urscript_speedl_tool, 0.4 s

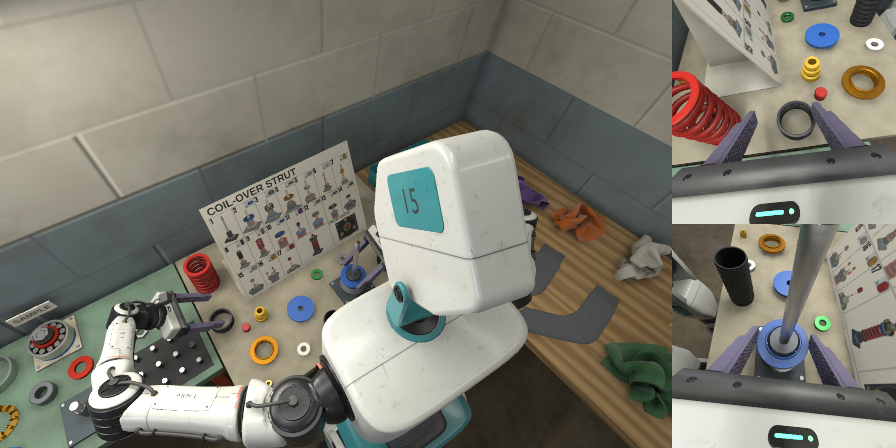R 78 987 547, -60 73 -31, -47 0 88, 84. L -358 1009 427, 57 72 39, 56 0 -83, 92. Base. Camera 1856, 2 80 61, 100 -2 0

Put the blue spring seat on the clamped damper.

speedl(in_tool([-0.017, 0.000, 0.019, 0.00, 0.00, 0.00]), a=5) # right
rq_move(108) # right
speedl(in_tool([0.000, 0.000, 0.000, 0.00, 0.00, 0.00]), a=5) # left
rq_move(72) # left
set_base([0.000, 0.000, 0.000])
